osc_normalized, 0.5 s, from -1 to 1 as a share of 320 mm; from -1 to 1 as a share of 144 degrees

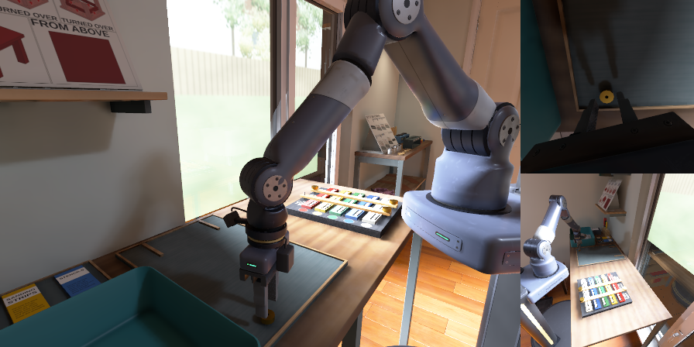R 550 159 49, 0 -1 -100, -48 -88 1, 36. Base. Camera 589 591 395, -7 -97 -24, -100 7 -1

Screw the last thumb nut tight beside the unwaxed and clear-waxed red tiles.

[-0.002, 0.001, -0.053, 0.000, 0.000, 0.000, 0.34, 0.000, 0.000, 0.000]
